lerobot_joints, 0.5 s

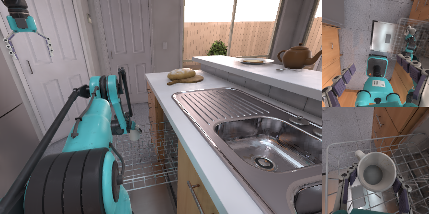R joints 2 81 144 -18 53 29, 825 -275 621, 59 -27 -76, -42 -91 0, 76. L joints -5 40 65 0 90 25, 656 122 1175, 0 0 -100, 34 -94 0, 116. Torso joints 79. Camera -169 -276 1240, 90 -18 -40, -21 -98 -3
{"right_j1.pos": 2.4, "right_j2.pos": 80.8, "right_j3.pos": 143.7, "right_j4.pos": -18.1, "right_j5.pos": 53.1, "right_j6.pos": 28.6, "right_grip.pos": 65, "left_j1.pos": -5.0, "left_j2.pos": 39.7, "left_j3.pos": 65.3, "left_j4.pos": 0.3, "left_j5.pos": 89.8, "left_j6.pos": 25.1, "left_grip.pos": 100, "t1.pos": 79.1}

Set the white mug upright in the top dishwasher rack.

{"right_j1.pos": 2.4, "right_j2.pos": 80.5, "right_j3.pos": 143.7, "right_j4.pos": -18.1, "right_j5.pos": 53.1, "right_j6.pos": 28.7, "right_grip.pos": 57, "left_j1.pos": -5.0, "left_j2.pos": 39.9, "left_j3.pos": 64.8, "left_j4.pos": 0.3, "left_j5.pos": 89.8, "left_j6.pos": 25.1, "left_grip.pos": 100, "t1.pos": 29.0}
